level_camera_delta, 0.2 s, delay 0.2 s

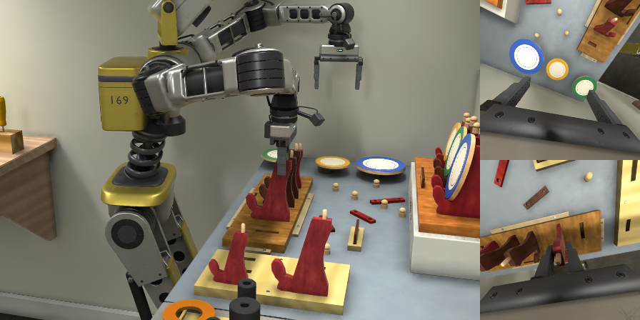R 107 478 1401, 0 100 0, -24 0 -97, 23. L 292 349 1793, 0 100 0, -100 0 5, 110. Base. Camera 640, 0 31 95, 100 0 0

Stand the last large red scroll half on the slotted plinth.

R500454500 L500500500 B500500500
